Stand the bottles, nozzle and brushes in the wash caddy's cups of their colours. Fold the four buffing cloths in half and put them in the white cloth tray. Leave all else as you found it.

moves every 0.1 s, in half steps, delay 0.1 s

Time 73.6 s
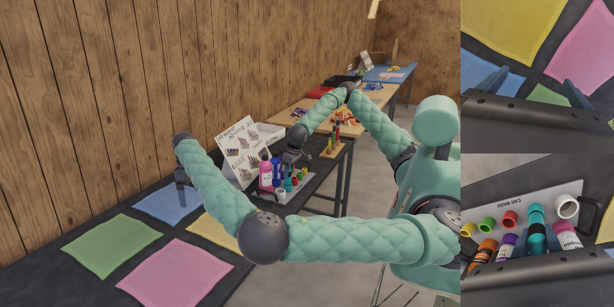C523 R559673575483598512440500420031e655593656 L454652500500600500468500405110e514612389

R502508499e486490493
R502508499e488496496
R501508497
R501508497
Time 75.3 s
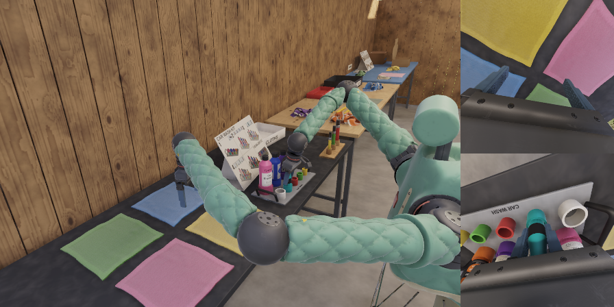C523 R559681575483598512440500420031e652592655 L454652500500600500468500405110e514612389

hold
hold
hold
R502496499
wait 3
R501498497500500500515
hold
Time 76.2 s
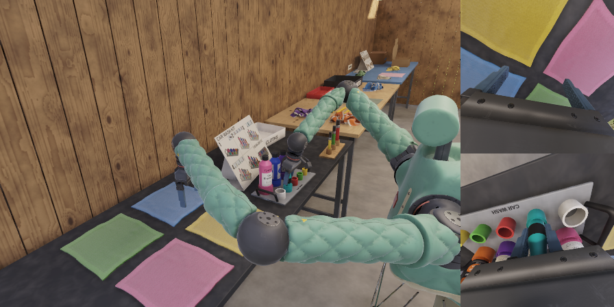C523 R559681575483598512440500420031e653592655 L454652500500600500468500405110e514612389

hold
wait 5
R502484496
R502472496
R501452497
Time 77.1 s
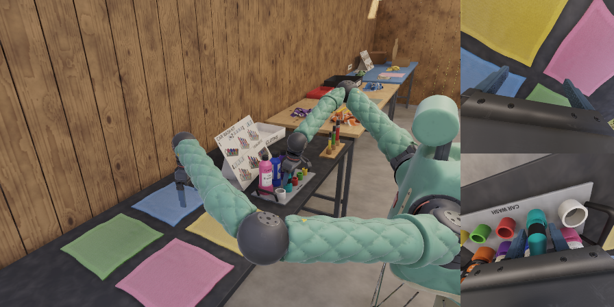C523 R559680575484598512440499420046e653592655 L454652500500600500468500405110e514612389

R502434499e507482493
R503412501e515478493
R508402505e523480495
R525414527e548498507
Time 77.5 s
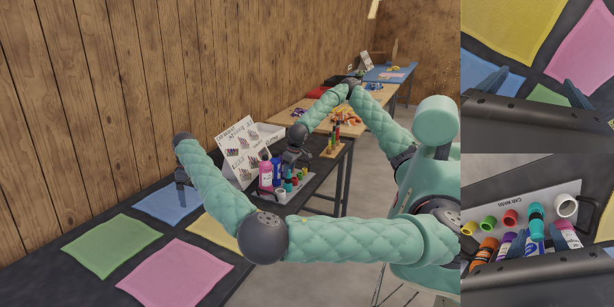C523 R559668575484598512440499420046e657588654 L454652500500600500468500405110e514612389

R544440553e571526521
R558468575e589552531
R565486582e593570533
R566496584e593578530
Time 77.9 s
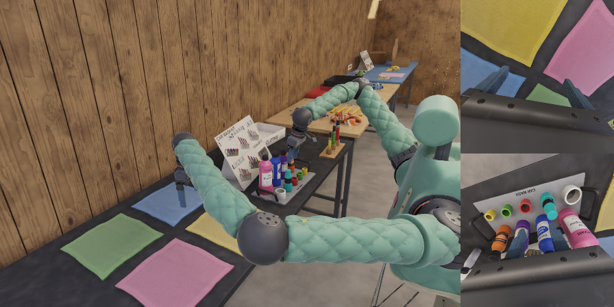C523 R566655585483598512440499420046e673592658 L454652500500600500468500405110e514612389

R565496582502500499504e590584525
R565496582e587590520
R566496581502500499507e585594514
R568496583e584596508
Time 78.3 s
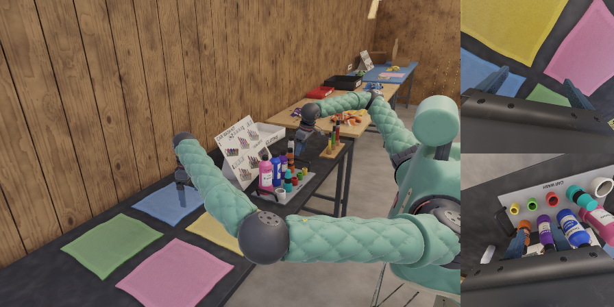C523 R579654602483598511440499420050e694610664 L454652500500600500468500405110e514613389

R566498584502500499504e575598502
R557496585e561596499
R554498591502500499503
R539498594
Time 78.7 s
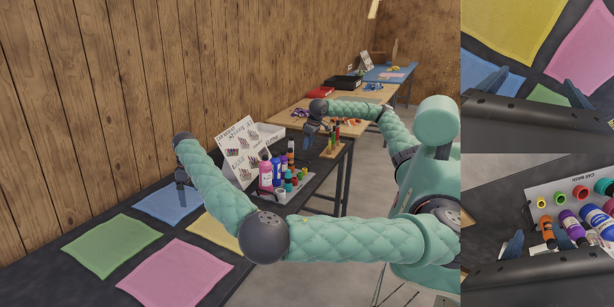C523 R593654620483598511440499420057e712633665 L454651500500600500468500405110e514613389

R525496598
R507496603
R492498605
R476500603
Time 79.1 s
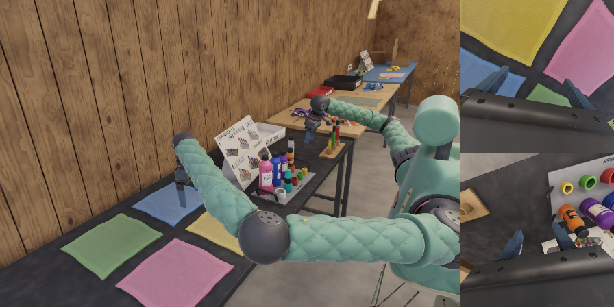C523 R598654640483598511441499420060e720647663 L454652500500600500468500405110e514613389

R467500600502502499503
R465498597
R465498597
R463498598
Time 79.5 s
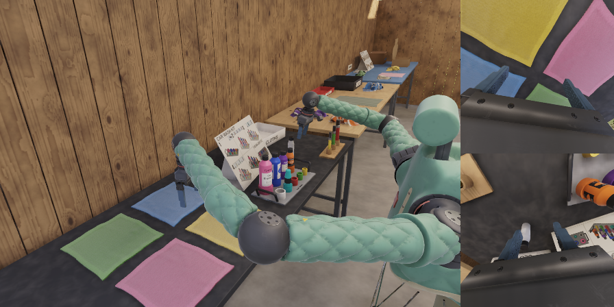C523 R592655661484598511440499420063e719645663 L454652500500600500468500405110e514613389

R464504595
R466524584
R474552567
R484578539
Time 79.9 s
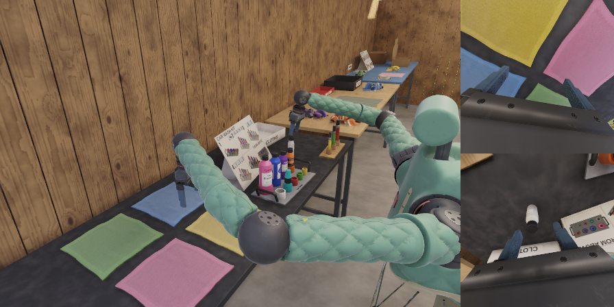C523 R585657681484598511440499420063e715639664 L454652500500600500468500405110e514613389

R494592513
R500586500
R501572497
R501554497
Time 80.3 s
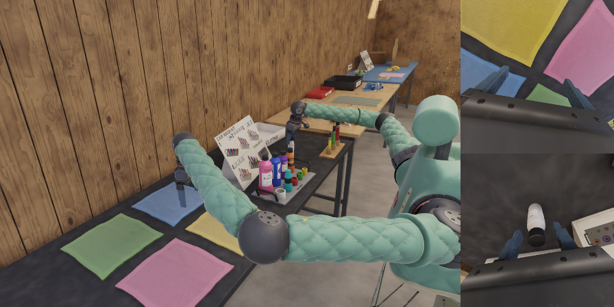C523 R583675686484598512440500420063e716642664 L454652500500600500468500405110e514613389

R501538497
R501516497
hold
hold
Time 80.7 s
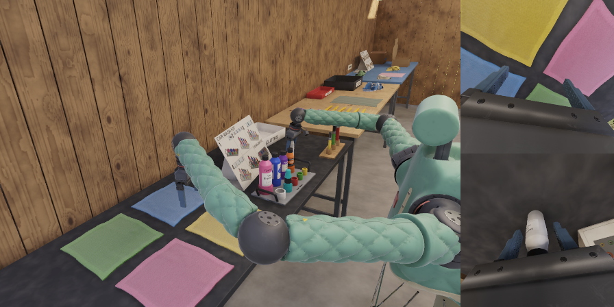C523 R583684686484598512440500420063e717644664 L454652500500600500468500405110e514613389

R501496497501500502494
hold
hold
hold
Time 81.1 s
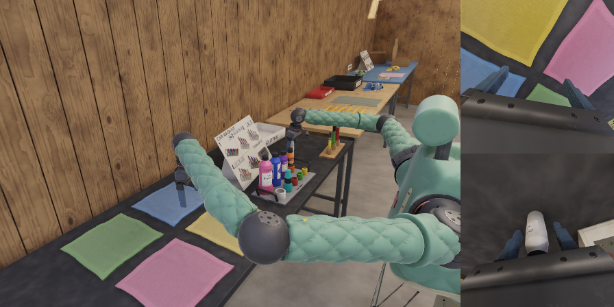C523 R583684686484598512440500420062e717644664 L454652500500600500468500405110e514613389

R503496498500500500494
hold
R502496499500500500494
R501494497
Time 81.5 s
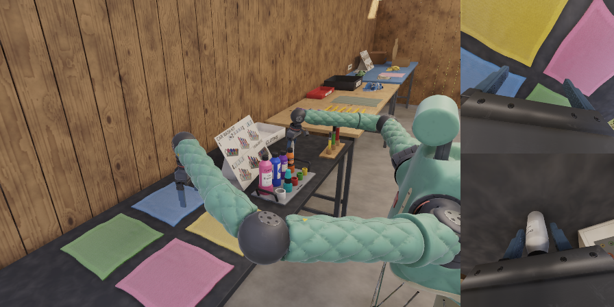C523 R583684686484598512440500420051e717645664 L454652500500600500468500405110e514613389

R501494497500500500494
hold
R502496499500500500494
hold
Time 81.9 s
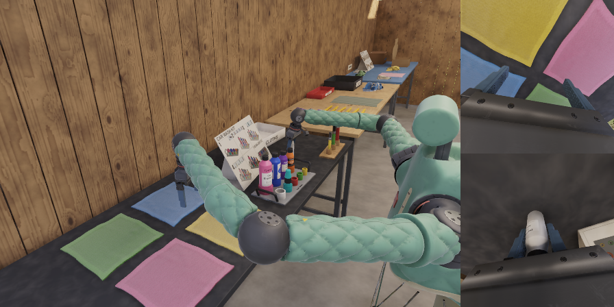C523 R583684686484598512440500420039e717644664 L454652500500600500468500405110e514613389

R502496496500500500494
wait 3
R501482497
R501466497
R501444497
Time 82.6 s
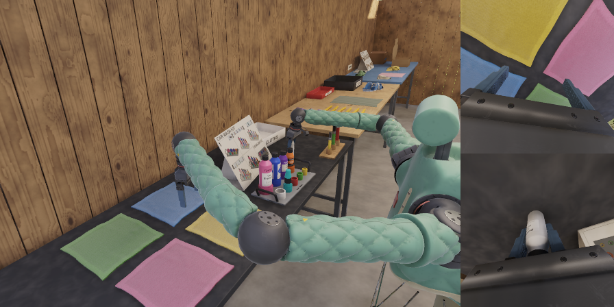C523 R583684686484598512440500420036e717644664 L454652500500600500468500405110e514613389

R502428496
R505410492
R507400481
R513406458
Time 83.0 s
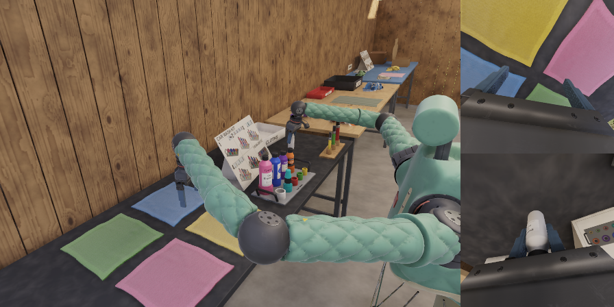C523 R583670686484598512440500420036e716641664 L454652500500600500468500405110e514613389

R522422434
R528448415
R533468403
R532484398
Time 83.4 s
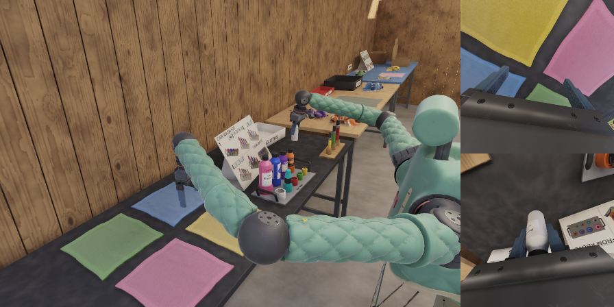C523 R587655674483598512440500420036e716640664 L454652500500600500468500405110e514613389

R533486396
R532486394
R532486394
R528488392
